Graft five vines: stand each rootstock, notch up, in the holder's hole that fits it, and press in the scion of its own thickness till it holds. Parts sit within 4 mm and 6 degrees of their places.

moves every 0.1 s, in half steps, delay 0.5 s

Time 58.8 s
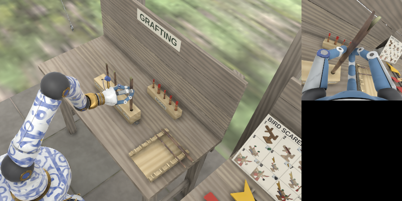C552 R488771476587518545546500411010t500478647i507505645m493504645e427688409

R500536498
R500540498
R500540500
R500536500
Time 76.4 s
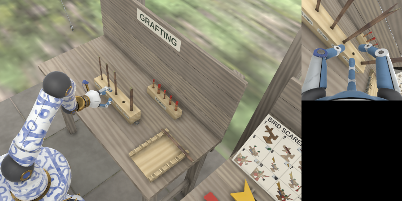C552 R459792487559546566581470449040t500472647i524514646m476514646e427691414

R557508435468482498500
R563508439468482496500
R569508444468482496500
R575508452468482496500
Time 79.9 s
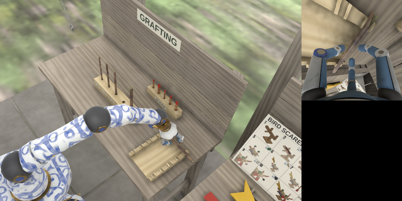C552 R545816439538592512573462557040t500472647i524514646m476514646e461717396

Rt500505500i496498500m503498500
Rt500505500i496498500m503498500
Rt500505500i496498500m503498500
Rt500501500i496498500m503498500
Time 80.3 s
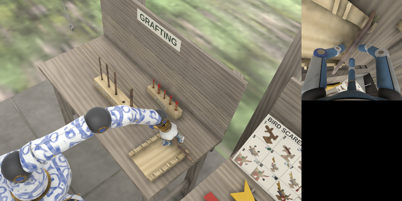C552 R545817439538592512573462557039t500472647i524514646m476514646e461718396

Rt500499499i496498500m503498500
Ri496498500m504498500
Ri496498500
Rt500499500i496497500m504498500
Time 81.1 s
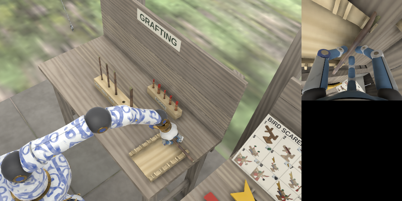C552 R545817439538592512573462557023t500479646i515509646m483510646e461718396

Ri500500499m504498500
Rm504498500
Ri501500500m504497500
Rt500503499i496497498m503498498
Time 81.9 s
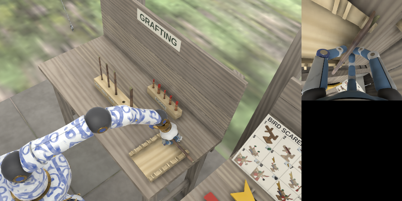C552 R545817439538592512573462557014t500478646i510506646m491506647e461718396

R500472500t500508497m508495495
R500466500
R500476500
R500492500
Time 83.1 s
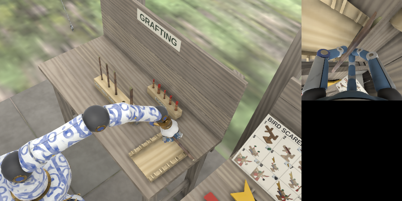C552 R545811439538592512573462557008t500479646i506504645m494504645e460714395

R453462514530520502500
R451470515530520502500
R449474517530520502500
R449478515532520502500
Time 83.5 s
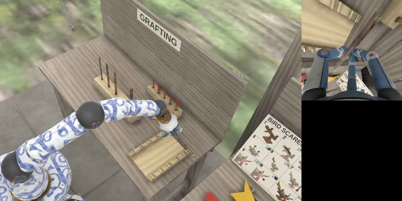C552 R542797440539591515574460554008t500479646i506504645m494504645e456704393

R447482515532518502500
R445484517530518502500
R445484519530520502500
R445484519532520502500
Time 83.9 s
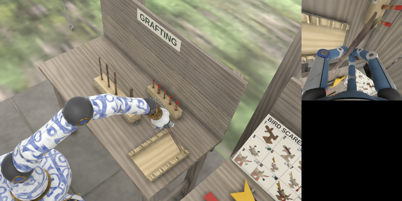C552 R532788444542586528581450532008t500479646i506504645m494504645e448692387

R447484517532520502500
R447484519530518502500
R445484521530518502500
R447486521532520502500
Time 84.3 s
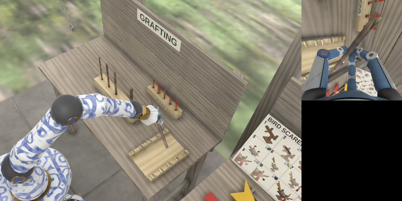C552 R521783448547578542584446507008t500479646i505504645m494504645e441684382

R447484521532520502500
R449484525530518500500
R449484527530518500500
R450484529532520502500
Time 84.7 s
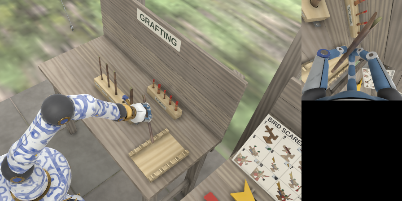C552 R509779452553567552583448481008t500479646i505504645m494504645e436680379

R452484532532520502500
R454484534530520500500e498506536
R458482536530520500500
R460482540530520500500
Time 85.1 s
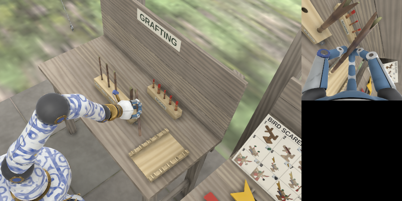C552 R497776457561554558579456457008t500479646i505504645m494504645e433678379

R464484542530520500500
R466484546530520500500
R469484556530518500500
R475488563526516499500
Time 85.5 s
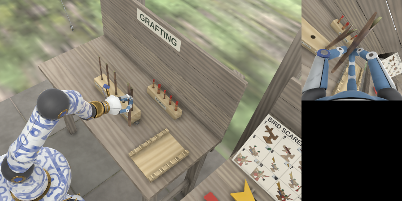C552 R486772464570540559571470436008t500479646i505504645m494504645e432679384

R491502562518510501500
R507512552508506500500
R518516537
R519516523
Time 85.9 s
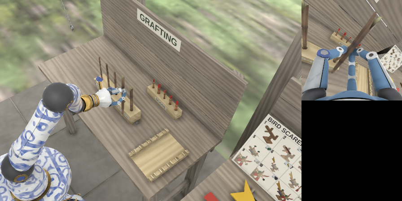C552 R478767474579527555560487421008t500479646i505504645m494504645e434683395

R511510511
R504502502
hold
hold
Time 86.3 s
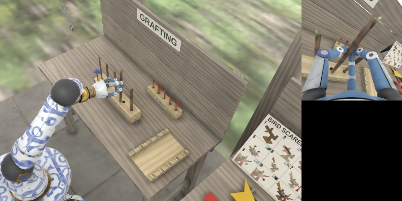C552 R476767487584520551552499415008t500479646i505504645m494504645e436692406

R502500500
hold
hold
hold
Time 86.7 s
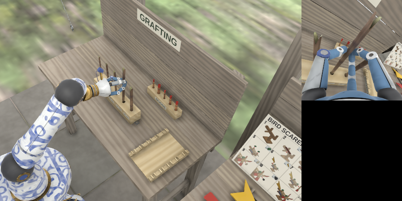C552 R479770490584520551552499415008t500479646i505504645m494504645e438695408

R494508496502500494500
R490514493505500490500
R494514498
R498512500
R500514500
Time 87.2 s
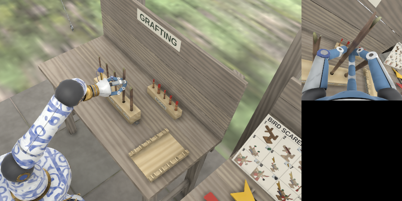C552 R479770490584520551552499415008t500479646i505504645m494504645e438695408

R500518500
R500526500
R500534500
R500538500
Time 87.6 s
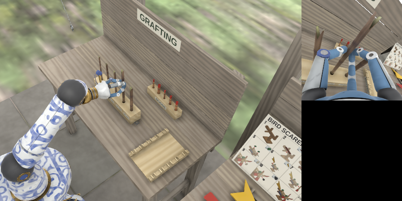C552 R478772489584515551552498415008t500479646i505504645m494504645e439698410

R500540498
R500536500
R500530500
R500520500
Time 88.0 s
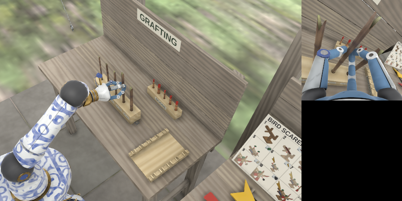C552 R478777490585515551552498415008t500479646i506504645m494504645e440701413

R500512500
hold
hold
Rt500506497i494496496m506496496
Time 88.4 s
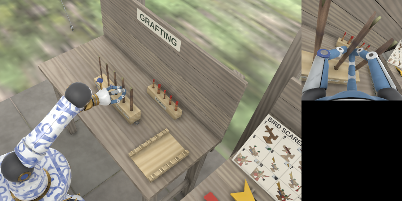C552 R478786490585515551552498415008t500479646i506504645m494504645e442708417

Rt500502499i498498499m502499499
Rt500499500i501500500m499500500
Rt500499500i501501500m499501500
Rt500498500i502501500m498501500
Rt500498500i502501500m498501500
Rt500494500i507503500m494504500
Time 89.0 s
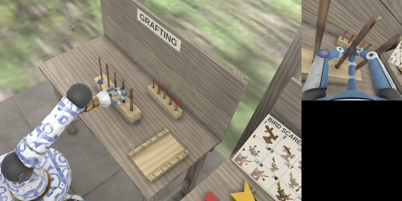C552 R478788490585515551552498415008t500479646i506504645m494504645e443710418

Rt500492500i514507501m487507501
Rt500495500i513507501m487507501
Rt500499500i510505501
R498500498t500503500
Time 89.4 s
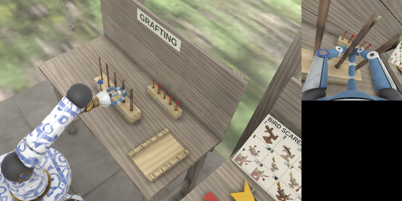C552 R478788490585515551552498415013t500476646i507506645m492505645e443710418

R486498491t500504500
R473490483
R465474478
R463456476500500498500e489464483
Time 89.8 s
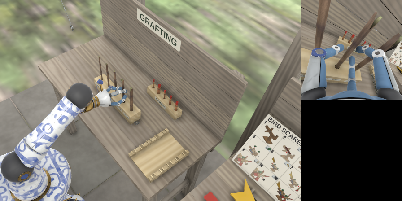C552 R478788490585515551552498415035t500469646i519512646m480512646e443710418

R467436478
R471424480
R471424484
R475430485
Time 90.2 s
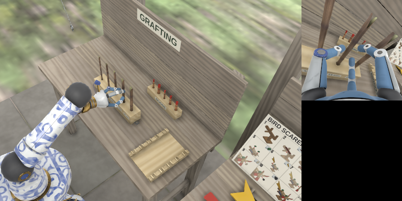C552 R474786487584515551552498415036t500473646i522513646m478513646e442709418

R481440487
R485448489
R488460493
R492470494
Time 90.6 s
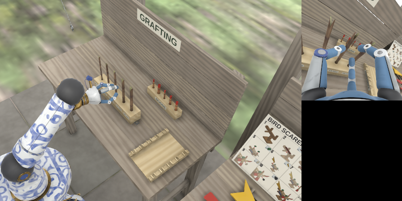C552 R466772482584515552553498415036t500473646i522513646m478513646e438698412

R496484496
R498496500
hold
R500500500
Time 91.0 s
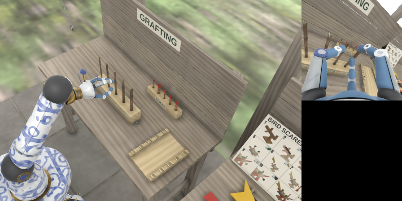C552 R462760480584515552553498415036t500473646i522513646m478513646e430686404

hold
hold
R500494500
R500480500e502482498
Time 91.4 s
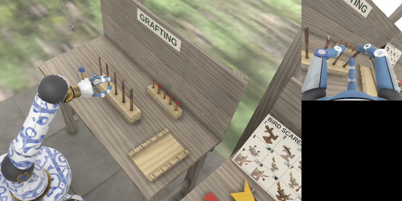C552 R461757479584515551552498415036t500473646i522513646m478513646e428683402

R500464500e504466498
R500454500e500456498
R500456500e498456498
R500462500e502462502
R500478500e506476506
hold
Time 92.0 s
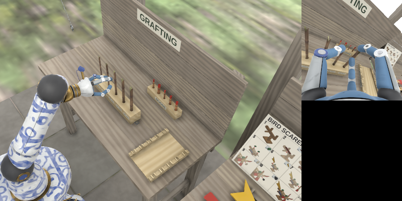C552 R461755479584515551552498415036t500473646i522513646m478513646e428681401

hold
hold
hold
hold
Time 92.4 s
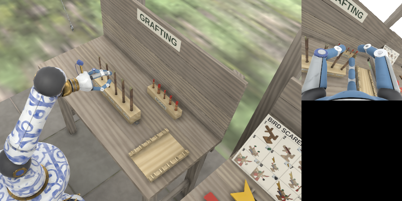C552 R461745479584515551552498415036t500473646i522513646m478513646e428672401

B502501500
B509506500
B519511500
B528516500
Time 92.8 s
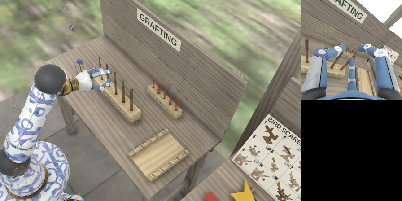C552 R461744479584515551552498415036t500473646i522513646m478513646e428671402

B534520500
B536521500
B535521500
B533519501
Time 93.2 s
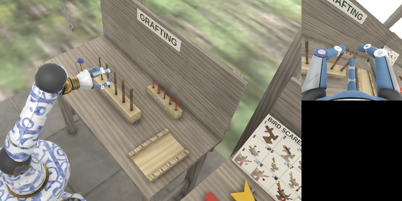C552 R462744482584515552552498415036t500473646i522513646m478513646e429671403

B527516501
B518511500
B508505499
hold
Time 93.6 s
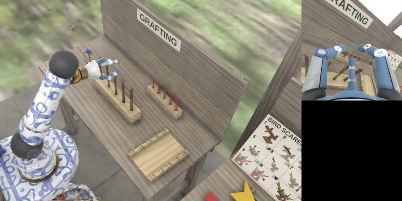C552 R469744498584515551552498415036t500473646i522513646m478513646e436671418

hold
hold
hold
hold
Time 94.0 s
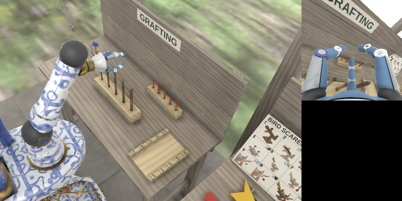C552 R474745509584515551552498415036t500473646i522513646m478513646e441671431

R514506505501492510500t500501500i499499500m501499500
R529514512501486520500t500504500i496498500m504498500
R537516514503482526500
R539516518503478528500t500504500i496498500m504498500
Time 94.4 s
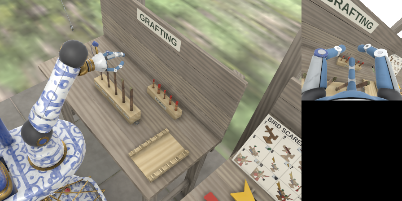C552 R474744509584515552552498415036t500473646i522513646m478513646e442671431

R543518518499476528500t500501500i498499500m501499500
R545518518497474526500t500504499i494497498m505497498
R545520518495474524500t500500501i499500500m500499500
R547524517491472522500t500503499i496497498m504497498
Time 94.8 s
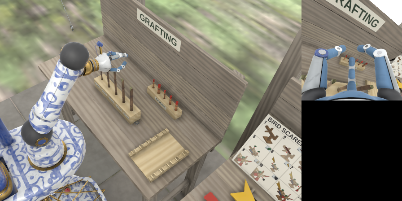C552 R478747511579522557558504419032t500476646i521512647m479512646e443670428

R549526517487472519500t500500501i502501501m499500501
R549528515483472517500t500503499i498498499m502499499
R545530512479474515500t500500501i502501501m499501501
R546530510477476513500m499501501
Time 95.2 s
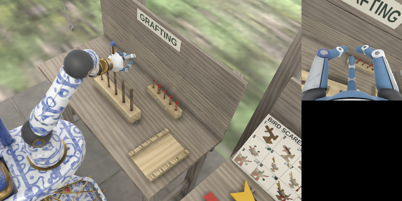C552 R487751515562537570570516430024t500479646i516510646m483510646e448669417

R542530510475478511500
R540532508472480509500
R536528508470482506500
R532526508470486506500
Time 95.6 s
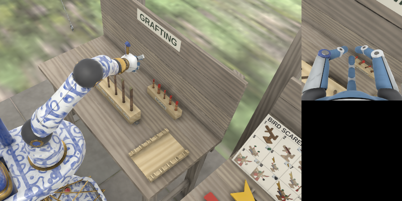C552 R497758519541553575580519443021t500481646i515509646m484509645e456673411

R530528506468488504500
R528528505466490502500
R526528505466492502500
R526528505464494502500
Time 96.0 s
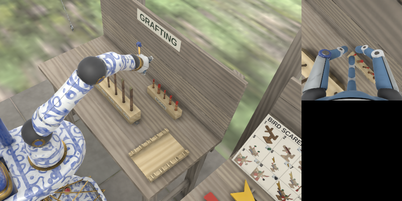C552 R506765521524570568587515454024t500480647i517510646m483510647e458677418

R524530505464498500500
R522530507464498498500
R520530507466498498500
R516534505472500499500
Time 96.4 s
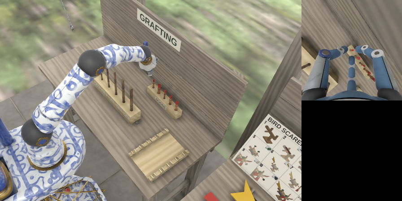C552 R512772522516585550591508459024t500480647i517510646m483510647e455683433

R510534503484500499500
R504528500494500500500
R500516500
hold
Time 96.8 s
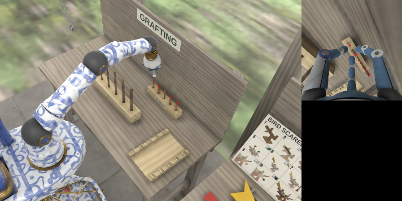C552 R517779523514596526592497461024t500480647i517510646m483510647e455697447

R500500500
hold
hold
hold
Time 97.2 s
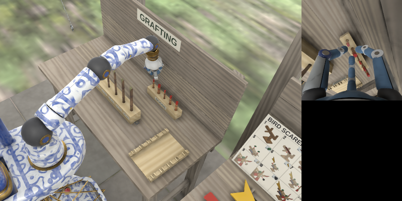C552 R519786523514598515592493462024t500480647i517510646m483510647e457710454

hold
R498516504
R496534506
R496542506
R498540504
R500534502
R500526500
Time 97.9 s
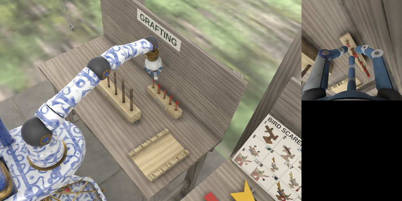C552 R519786523514598515592493462024t500480647i517510646m483510647e456711454

R500514500
hold
hold
Rt500504499i498499500m502499500
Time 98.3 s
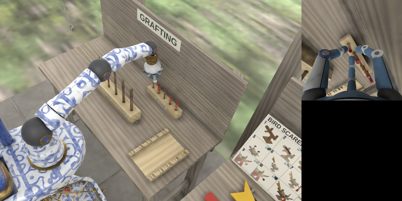C552 R518794524514598515592493462024t500480647i517510646m483510647e457715456

Rt500506499i496498500m504498500
Rt500506500
Rt500504500i496498500m504497500
Rt500504500i496498500m504497500
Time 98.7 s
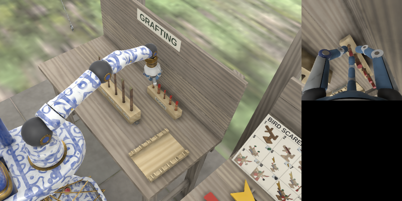C552 R519798524514598515592493462024t500480647i517510646m483510647e457717456

Rt500505500i496498500m504497500
Ri496498500m505498500
Ri496498500m505497500
Rt500504498i495497497m506497497
Rt500511494i486492491m514492490
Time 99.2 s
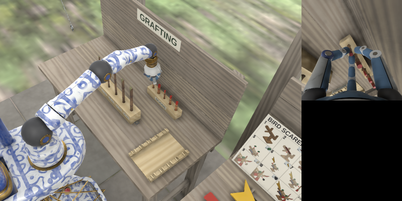C552 R519798524514598515592493462014t500486647i513508646m486508647e457717456

Rt500518489i478487484m522487483
Rt500518488i477487483m523487482
R500496500
R500484500t500517490m522487484
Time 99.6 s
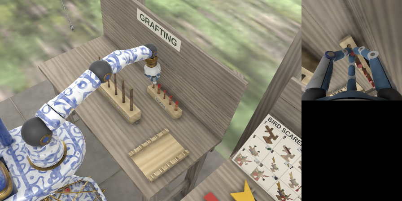C552 R518798524514598515592493462007t500489647i511506647m489506648e457717456

R500468500
R500450500
R500438500
R500442500
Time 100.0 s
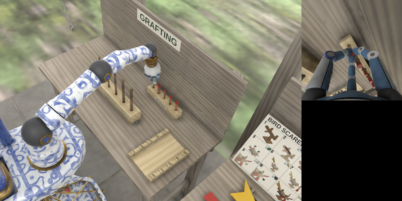C552 R518798524514598515592493462004t500491646i509506646m491505646e457717456

R500454500
R500474500
hold
hold
